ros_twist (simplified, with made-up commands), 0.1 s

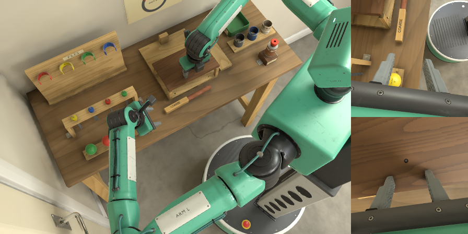R 494 1 106, 7 -3 -100, -33 -94 0, 53. L 461 267 162, -5 -57 -82, -93 33 -17, 50. Base. Camera 101 572 1261, 25 -30 -92, -76 -65 0

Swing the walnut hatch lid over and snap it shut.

right_twist: {linear: {x: 0.004, y: 0.004, z: -0.026}, angular: {x: 0.00, y: 0.00, z: 0.00}}
right_gripper: {position: 0.053}
left_twist: {linear: {x: 0.000, y: 0.000, z: 0.000}, angular: {x: 0.00, y: 0.00, z: 0.00}}
left_gripper: {position: 0.050}
cmd_vel: {linear: {x: 0.000, y: 0.000}, angular: {z: 0.00}}
